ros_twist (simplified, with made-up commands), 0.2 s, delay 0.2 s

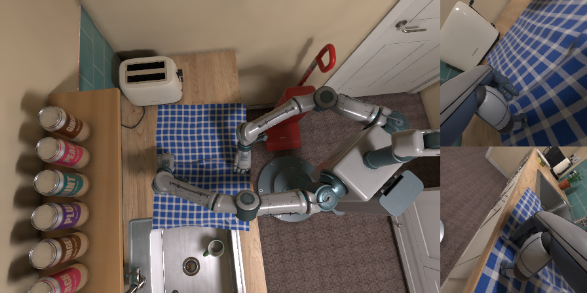R 369 301 185, 5 5 -100, -73 69 -1, 38, tips 14 17 122, 21 70 123, 4 69 123, -12 70 119, -28 84 105. L 604 559 186, 9 9 -99, -75 66 -1, 36, tips 15 -17 122, 21 -68 123, 4 -69 123, -13 -69 119, -28 -82 106. Camera 313 505 1358, 16 -15 -98, -68 -74 0

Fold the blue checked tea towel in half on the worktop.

right_twist: {linear: {x: 0.000, y: 0.000, z: 0.000}, angular: {x: 0.00, y: 0.00, z: 0.00}}
right_gripper: {position: 0.025}
right_thumb: {thumb_x: 0.000, thumb_y: 0.005, thumb_z: 0.000}
right_index: {index_x: 0.000, index_y: -0.007, index_z: 0.000}
right_middle: {middle_x: 0.000, middle_y: -0.015, middle_z: 0.000}
right_ring: {ring_x: 0.000, ring_y: -0.015, ring_z: 0.000}
right_little: {little_x: -0.001, little_y: -0.021, little_z: 0.004}
left_twist: {linear: {x: 0.000, y: 0.000, z: 0.000}, angular: {x: 0.00, y: 0.00, z: 0.00}}
left_gripper: {position: 0.023}
left_thumb: {thumb_x: 0.000, thumb_y: -0.010, thumb_z: -0.003}
left_index: {index_x: 0.000, index_y: 0.011, index_z: -0.005}
left_middle: {middle_x: 0.000, middle_y: 0.016, middle_z: 0.000}
left_ring: {ring_x: 0.000, ring_y: 0.015, ring_z: 0.000}
left_little: {little_x: -0.004, little_y: 0.015, little_z: 0.003}
